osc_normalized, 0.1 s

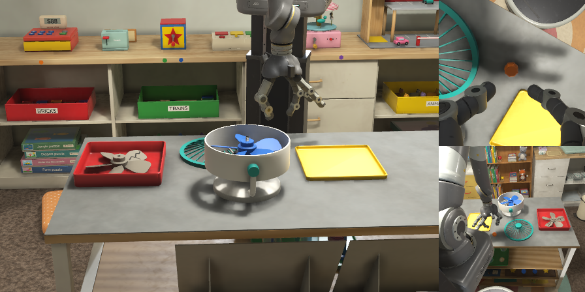R 461 109 114, -1 0 -100, -65 76 1, 46, tips 0 -36 176, 30 124 157, 0 34 178, -30 124 157. Base. Camera 2265 426 747, -89 -25 -38, -27 96 -1

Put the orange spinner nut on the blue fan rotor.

[-0.001, -0.003, -0.036, -0.003, -0.006, 0.011, 0.39, 0.000, 0.000, 0.000, 0.000, 0.000, 0.000, 0.000, 0.000, 0.000, 0.000, 0.000, 0.000, 0.000, 0.000, 0.000]
